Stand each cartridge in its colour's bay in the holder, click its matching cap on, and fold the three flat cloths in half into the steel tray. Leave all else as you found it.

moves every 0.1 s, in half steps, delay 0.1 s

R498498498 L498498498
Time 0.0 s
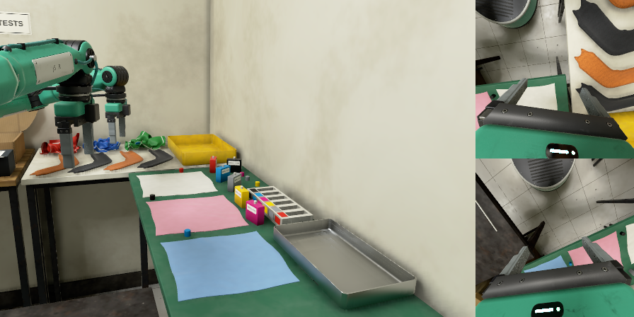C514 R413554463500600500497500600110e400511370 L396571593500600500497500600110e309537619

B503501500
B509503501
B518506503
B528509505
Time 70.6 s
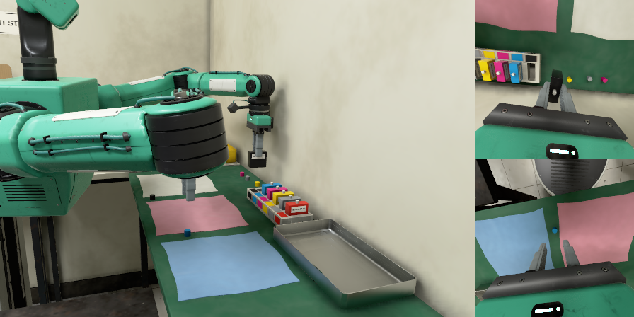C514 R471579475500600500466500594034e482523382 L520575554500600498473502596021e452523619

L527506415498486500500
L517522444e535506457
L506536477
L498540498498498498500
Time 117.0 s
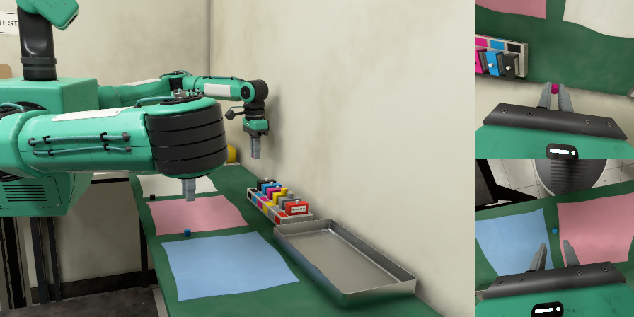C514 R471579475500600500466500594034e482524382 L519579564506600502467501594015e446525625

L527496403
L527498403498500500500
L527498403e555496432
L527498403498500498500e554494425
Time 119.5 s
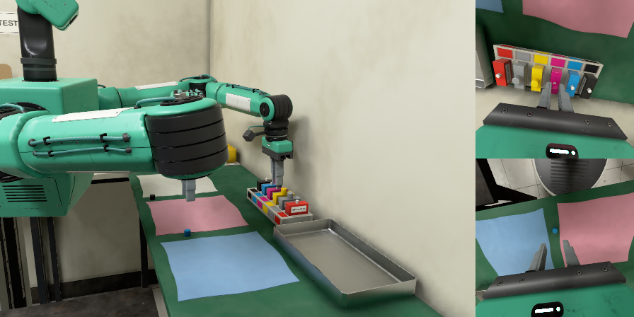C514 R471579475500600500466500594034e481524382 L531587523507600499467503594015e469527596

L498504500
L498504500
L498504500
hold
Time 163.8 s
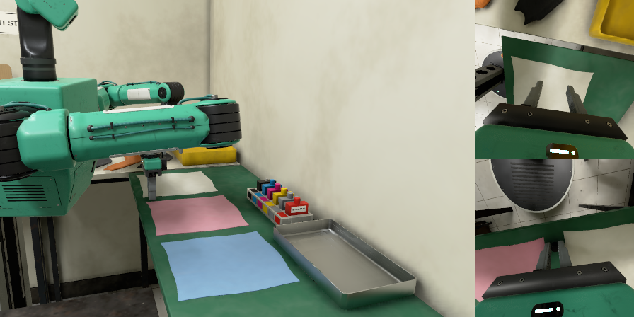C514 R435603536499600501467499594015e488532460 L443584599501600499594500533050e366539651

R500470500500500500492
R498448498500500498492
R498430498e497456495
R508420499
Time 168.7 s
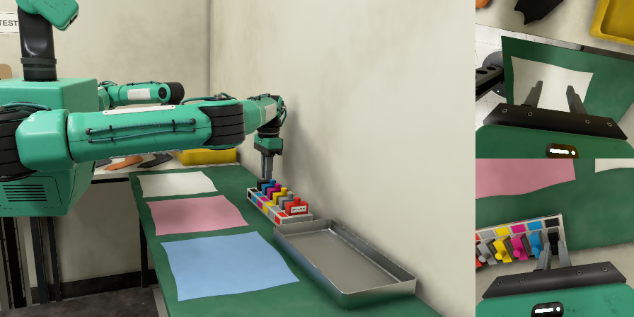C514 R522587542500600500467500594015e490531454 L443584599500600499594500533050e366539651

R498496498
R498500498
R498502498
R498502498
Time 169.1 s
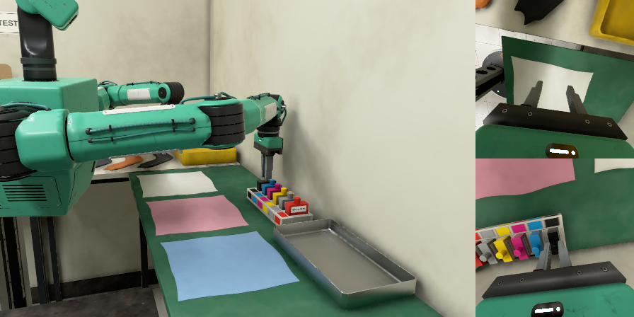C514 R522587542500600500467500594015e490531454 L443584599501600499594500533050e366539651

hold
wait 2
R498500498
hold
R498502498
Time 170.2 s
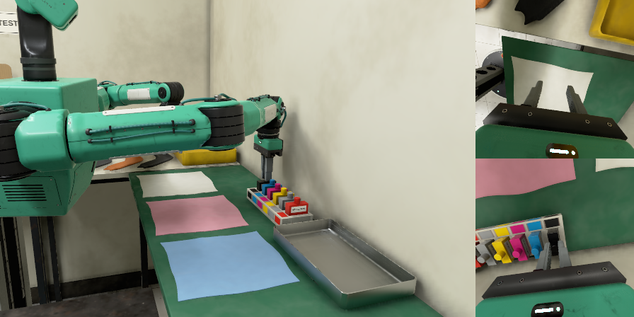C514 R522588542500600500467500594015e490531454 L443584599501600499594500533050e366539651

R498512498
R498512498
R498512498
hold
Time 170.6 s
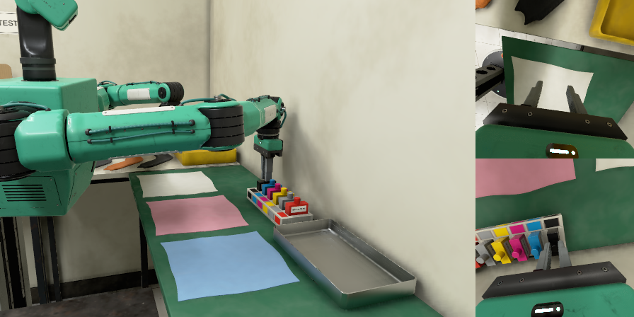C514 R522588542501600500467500594015e490532454 L443584599501600499594500533050e366539651

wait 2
R498510498
R498506498
R498502498
R498498498
R498496498
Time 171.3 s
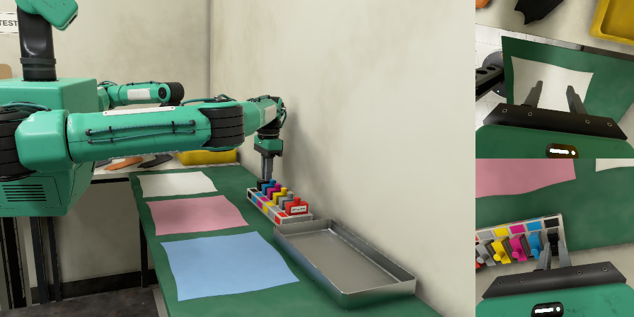C514 R523588543500600500467500594015e490532454 L443584599500600499594500533050e366539651

R498494498
R498492498
hold
hold
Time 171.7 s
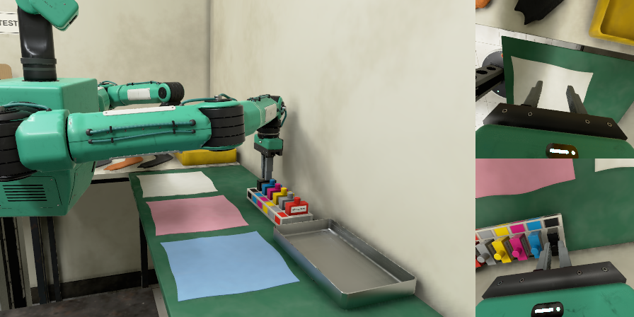C514 R523587543500600500467500594015e490531454 L443584599501600499594500533050e366539651

hold
hold
R499500496498500500500
R499502496
R498502498
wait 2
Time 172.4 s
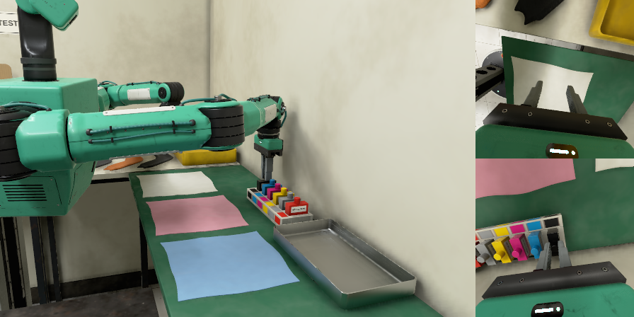C514 R523588543500600499467501594015e490532455 L443584599500600499594500533050e366539651

hold
R497498495500500500510
R497498495500500500507
R498498498
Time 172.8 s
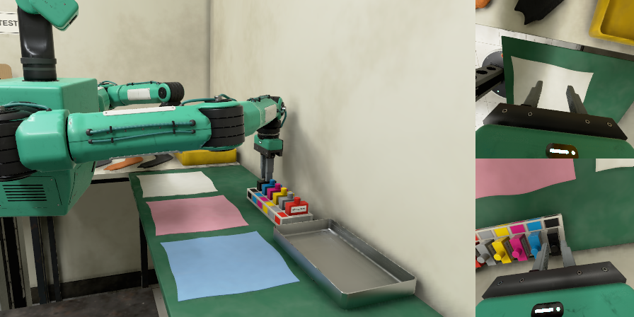C514 R522588542500600500467500594022e490532454 L443584599500600499594500533050e366539651

hold
hold
hold
R498490498
R498480498 L498500498
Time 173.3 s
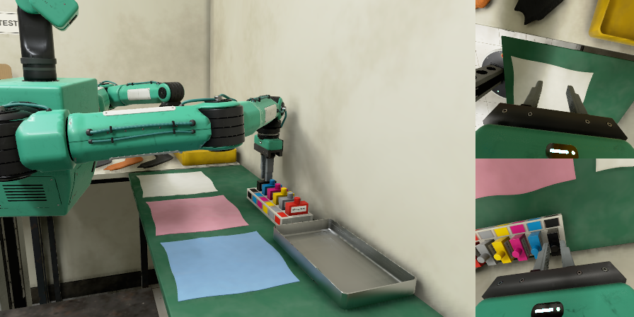C514 R523587542500600499467501594022e490531455 L443584599500600499594500533050e366539651

R498466498e495476503 L498502498
R494456499500498498503e495472503 L498504498
R480456501500488498500 L496504497502500500500
R463468502500476500505 L496504497
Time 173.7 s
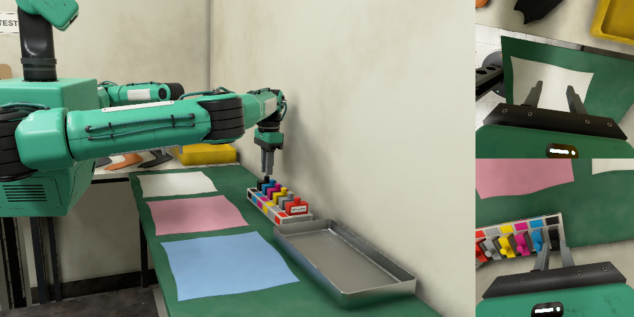C514 R522581543501600499465501594025e489526454 L443585599500600499594500533050e366539651

R453484505500468502500 L498504498
R446496506500466502503 L498506498500500500503
R443502505500464500500 L498506498
R443502505500464500503e500498498 L498504498
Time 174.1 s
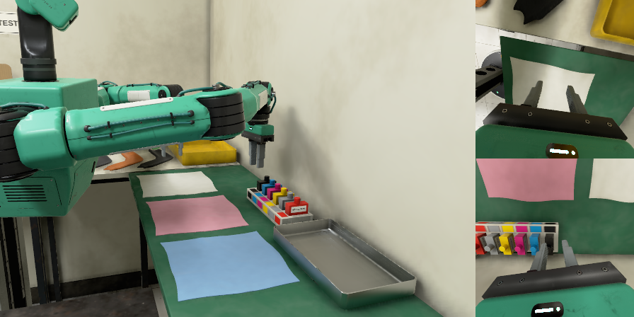C514 R510578544501600499441501581030e490526452 L443587599500600500594500533053e366539651

R445500506500464500500e500498502 L498504498
R444500508500464500503e499502506 L496506497
R444502508500464502500e499506508 L496506497
R443502505500464502503e499504508 L498506498
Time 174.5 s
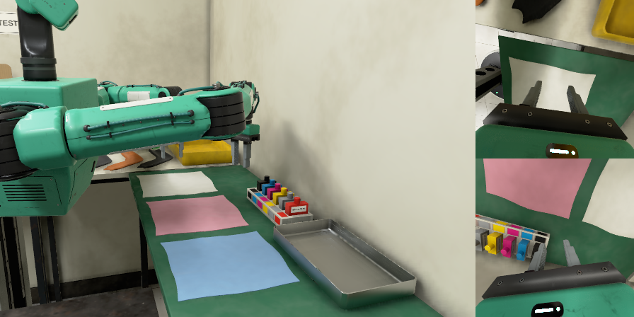C514 R499579546501600500424501564036e490526453 L443588599500600500594500533053e366539651

R443502505500464500500e499504508 L498504498
R445500506500464500503e498504512 L498504498
R445500506500464500500e497500510 L498504498
R445502506500464500503 L498506498
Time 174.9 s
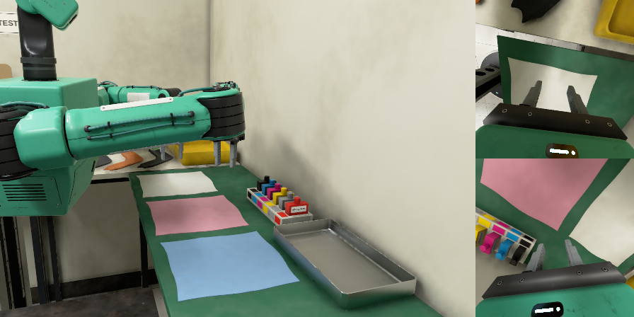C514 R488579547501600500409501541042e489525454 L443590599500600500594500533053e366539651

R444502508500464502500 L496504497
R444500508500464502503 L496504499
R443500505500464500500 L498506500
R445500506500464500503 L498506498
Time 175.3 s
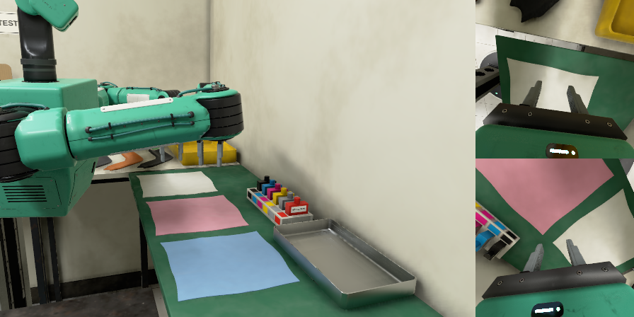C514 R474580549501600500401501511048e489526457 L442591599500600500594500533053e365540651

R445502506500464500500 L499504496
R445502506500464500503e495502517 L498504498502500500503
R445506506500464500500e492500523 L498506498
R445512506500464502500 L496506497
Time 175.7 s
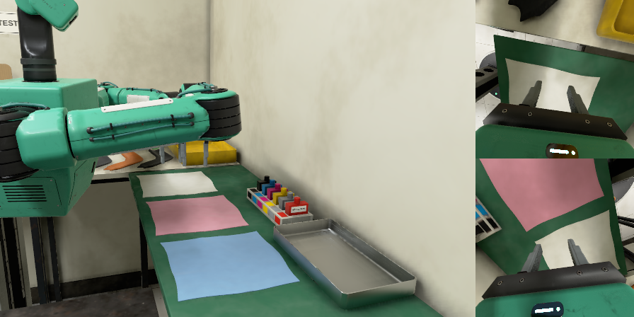C514 R464580551501600500401501487054e487527461 L442593599500600501594500533056e366539651

R453526505500470502500 L496504497
R463538504500476500500 L498504498
R478548501 L498506498
R492546499502496500503 L498504498
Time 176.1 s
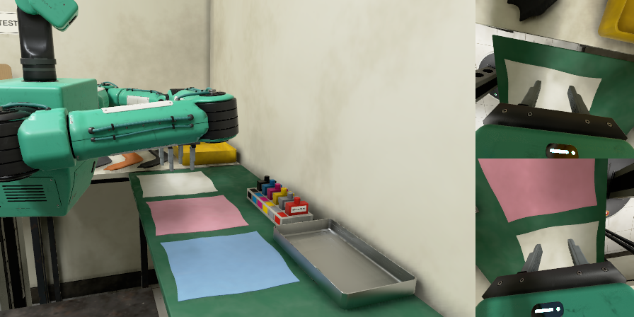C514 R455588552501600499406500467054e486531464 L442594599500600501594500533056e366539651

R498534498 L498502498
R500520498
R500508498
L498498500
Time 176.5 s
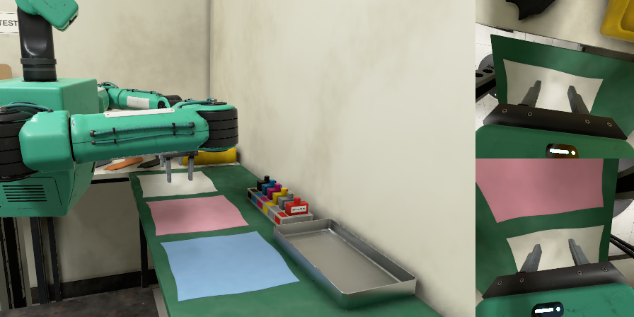C514 R455595552500600500406500466057e487535464 L442595599500600501594500533056e365539651

hold
hold
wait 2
R498502498 L498502498
R498508498 L498508498
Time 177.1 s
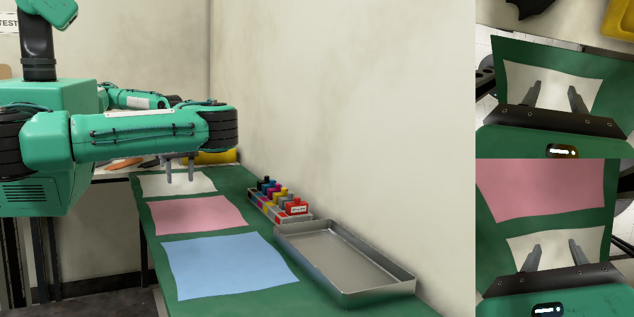C514 R455595552500600500406500466057e487535464 L442596599500600501594500533056e365539651

R498516498 L498514498498502502500
R498520498500502502500 L498520498
R498522500 L498522498
R500520500e500508502 L498520498
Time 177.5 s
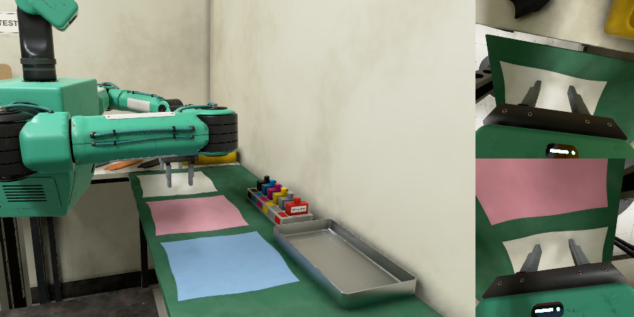C514 R455599552499600500406499467057e487538464 L442600599499600500595501533056e366539651

R498516498e500504502 L498516498
R498512498 L498514498
R498508498 L498508498
R498504498 L498502500
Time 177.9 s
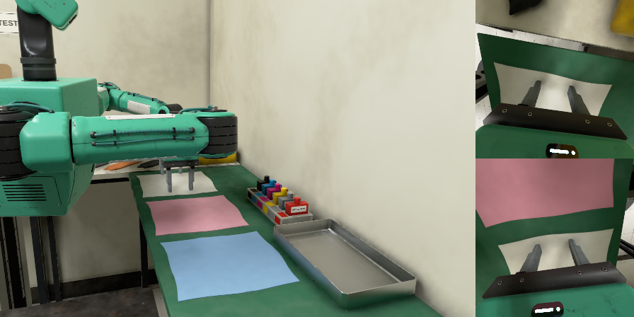C514 R455602552499600500406499467057e487539464 L442603599499600500595501533056e366539651

L498500500
hold
L498498498
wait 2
R498500498 L498498498
L498500498
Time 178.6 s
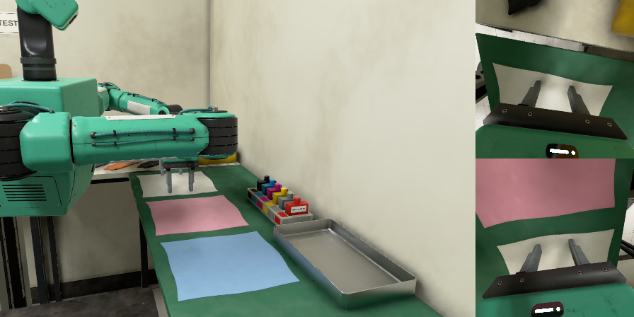C514 R455603552499600500406499467057e487539464 L442604599499600500595501533056e366539651

R500502500 L498502498
R500504500 L498502498
L498502498500498500500
R498502498502500500497
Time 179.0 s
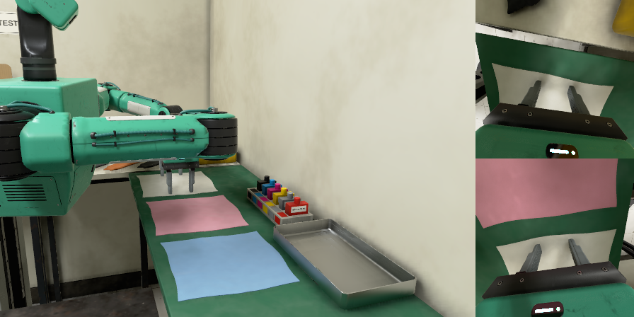C514 R455604552499600500406499467057e487539464 L442604599499600500594501533056e366539651

R498502498502500500509
hold
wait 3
L498502498
R498502498500500500493 L498502498500500502493
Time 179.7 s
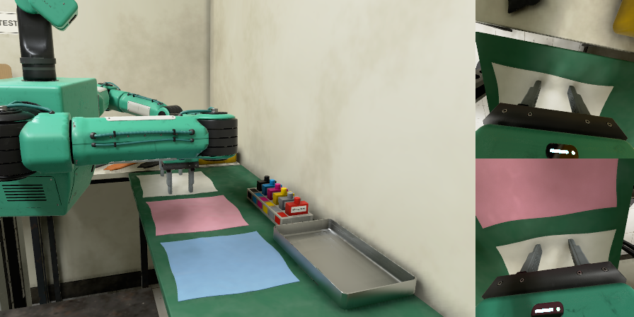C514 R455604552499600501406500467055e487540464 L442604599499600500594501533056e366539651

hold
hold
hold
R500502498500502500493 L496502497498500500494
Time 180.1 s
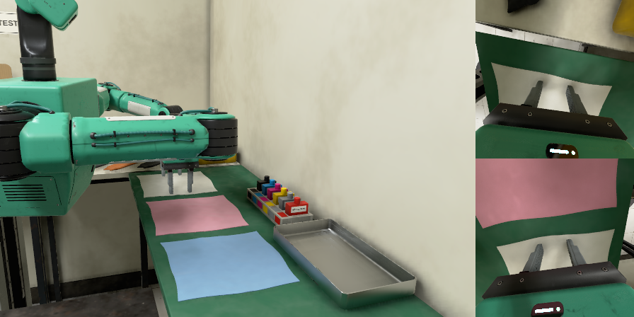C514 R455604552499600501406500467049e487540464 L442604599499600500594501533049e366539651

hold
R498504498500500500500
hold
R498502498500500500494 L496502497500500502493
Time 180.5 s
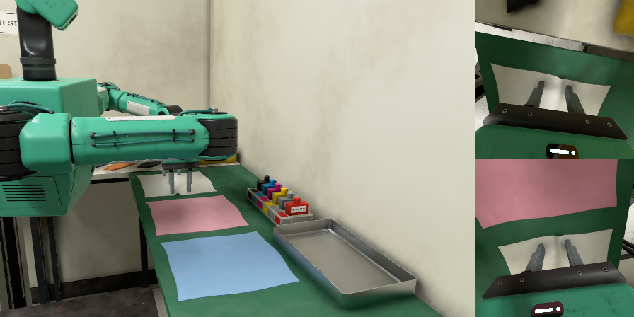C514 R455604552499600501405500467042e487540464 L442604599500600500594500533044e366539651

hold
hold
hold
R498502498500500500494 L496502497500500502494
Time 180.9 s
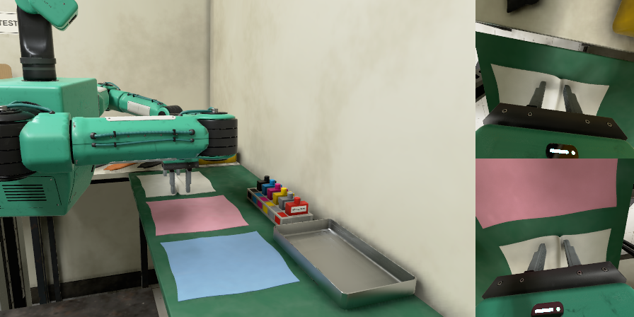C514 R455604552499600501405499467037e487540464 L442604599500600500594500533037e366539651

hold
hold
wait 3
L494502497500500502504
L492502497500500502509
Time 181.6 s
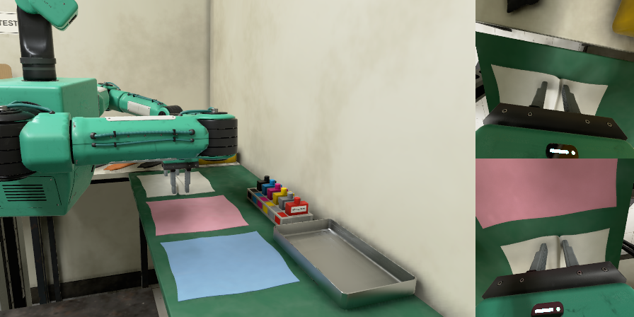C514 R455604552499600501405499467031e487540464 L442604599500600500594500533033e366539651

L492502497
L494502497498500500503
L492502497
L492502497500500502500
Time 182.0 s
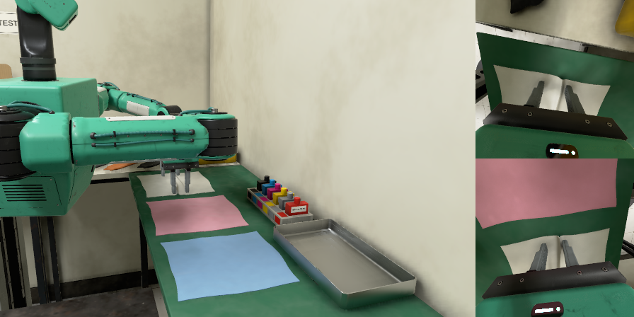C514 R455604552499600501405499467031e487540464 L441604599500600499594500533044e364539651

hold
hold
hold
L496502497500500500500
hold
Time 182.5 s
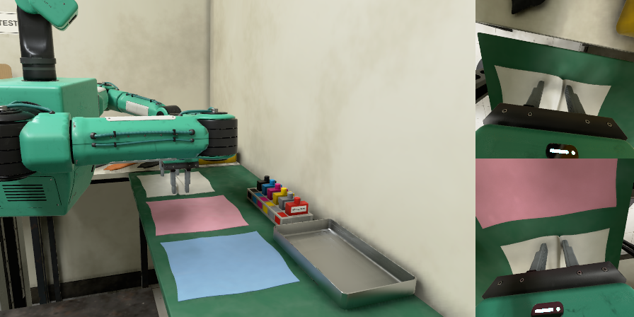C514 R455604552499600501405499467031e487540464 L441604599500600500594500533044e364539651

L496502497500500500500
hold
hold
L498502498500500500496
L500502498500500500490
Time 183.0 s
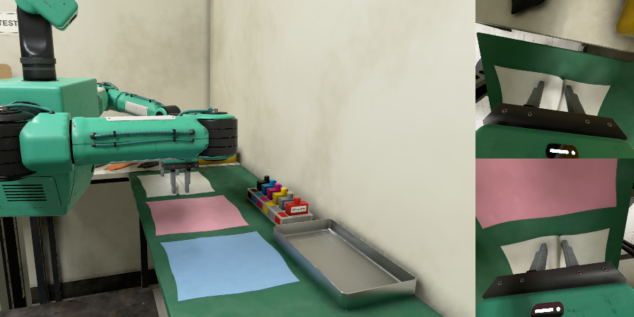C514 R455604552499600501405499467031e487540464 L441604599500600500594499533044e364539651

L502502498500500500490
L506502501500500500497
L506502501
L506502501
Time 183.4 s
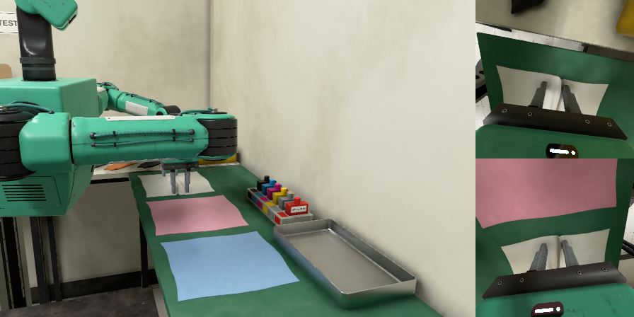C514 R455604552499600501405500467031e487540464 L441605599500600500594500533031e365539651

hold
hold
hold
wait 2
R500504498500500500493 L502502500500500500493
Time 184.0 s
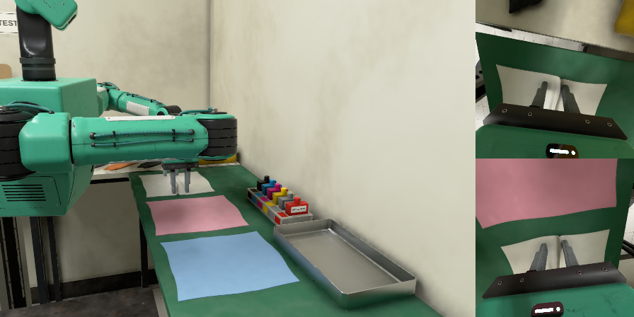C514 R455604552499600501405500467031e487540464 L441604599500600500594500533031e365539651

hold
hold
hold
R498502498500500500493 L500502498498500498494
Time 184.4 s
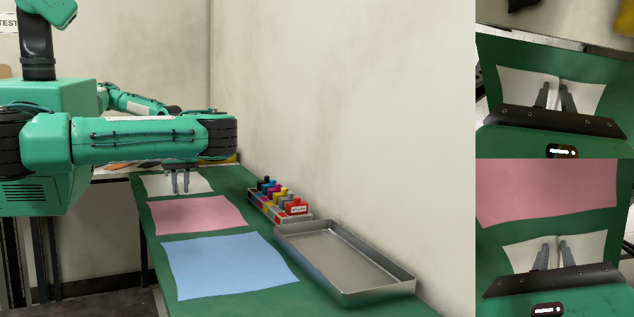C514 R455604552499600501405499467025e487540464 L442604599500600500594500533024e366539651

hold
L498502498500500500500
hold
R500502498500500500493 L498502498500500500492
